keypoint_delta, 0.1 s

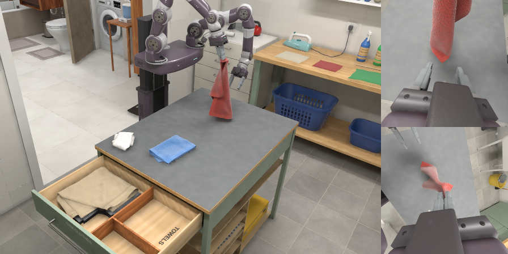R 203 652 1803, 31 95 -9, 67 -28 -69, 6. L 318 910 1993, -36 72 -59, -82 5 57, 59. Base. Camera 1911, 2 52 85, 100 -4 0

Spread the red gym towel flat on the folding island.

R493458496502500500509495495 L501515497485483495484491494
